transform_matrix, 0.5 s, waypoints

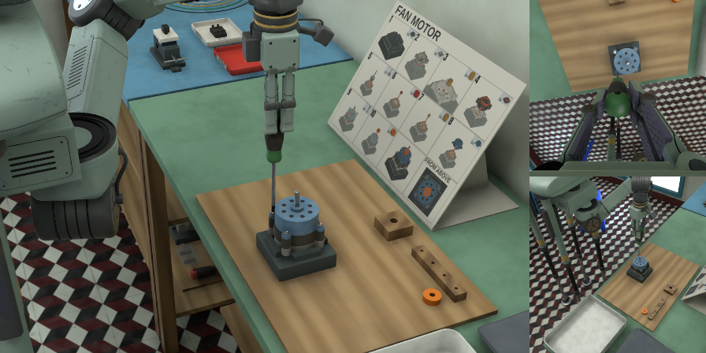R 544 30 274, 0 0 -100, -17 -99 0, 31. Base. Camera 122 -944 864, 32 77 -55, 92 -38 0
matrix: 0.985 -0.170 0.005 0.544 -0.170 -0.985 -0.003 0.030 0.005 0.002 -1.000 0.274; gripper: 0.031
base: 0.000 0.000 0.000

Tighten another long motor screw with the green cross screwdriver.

matrix: 0.197 -0.980 -0.004 0.542 -0.980 -0.197 0.002 0.026 -0.003 0.004 -1.000 0.272; gripper: 0.022
base: -0.001 0.000 0.000
